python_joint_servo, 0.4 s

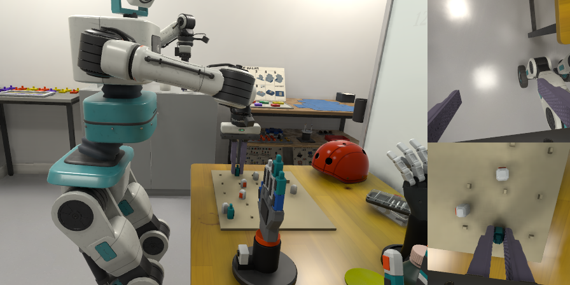R joints 79 9 -99 88 -100 79 -11, 421 16 30, 0 0 -100, -100 -2 0, 17. L joints 107 101 -73 139 -66 114 -138, 220 381 275, 0 0 -100, 0 -100 0, 128. Torso joints 326. Base. Camera 265 -973 432, 7 95 -29, 100 -5 5
right.servo_j([1.381, 0.160, -1.726, 1.532, -1.752, 1.381, -0.187])
right.gripper.move(0.017)
left.servo_j([1.870, 1.771, -1.278, 2.424, -1.144, 1.991, -2.405])
left.gripper.move(0.128)
torso.move(0.326)
base.move(0.000, 0.000, 0.000)

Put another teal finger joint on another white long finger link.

right.servo_j([1.497, 0.283, -1.644, 1.684, -1.650, 1.485, -0.184])
right.gripper.move(0.000)
left.servo_j([1.871, 1.771, -1.277, 2.425, -1.143, 1.991, -2.404])
